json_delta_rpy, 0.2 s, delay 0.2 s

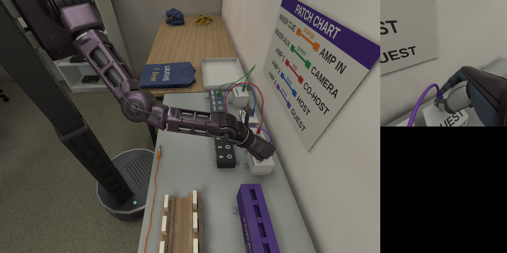R 380 -679 125, 69 0 -73, -2 -100 -2, 4, tips 13 27 104, 14 49 105, 5 38 52, -9 36 47, -18 35 42. Base. Camera -52 -793 630, 43 54 -72, 75 -66 -4

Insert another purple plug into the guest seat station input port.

{"arm": {"position": {"x": 0.2, "y": 0.3, "z": -3.3}, "grip": 0.00, "thumb": {"thumb_x": 0.8, "thumb_y": 4.3, "thumb_z": -2.3}, "index": {"index_x": 0.9, "index_y": -3.9, "index_z": -1.8}}}
